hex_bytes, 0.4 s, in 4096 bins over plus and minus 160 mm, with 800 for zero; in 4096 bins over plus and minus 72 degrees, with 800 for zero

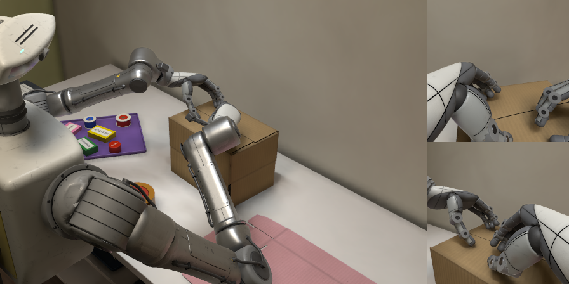R 4 832 1351, -34 73 59, 53 -37 77, 15, tips 16 35 134, 25 67 135, 6 67 135, -11 68 132. L -4 829 1438, 50 76 -41, -73 12 -67, 74, tips 11 -6 134, 25 -96 135, 6 -96 135, -11 -95 132. Base. Camera 1046, 1 55 84, 100 -1 0

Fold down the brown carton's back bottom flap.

9E39195688138087CF8727E975980180089F7FF7FF89E8038048BD7F09C17E05338107D481F45980780E800800800800800800800800800800800800800
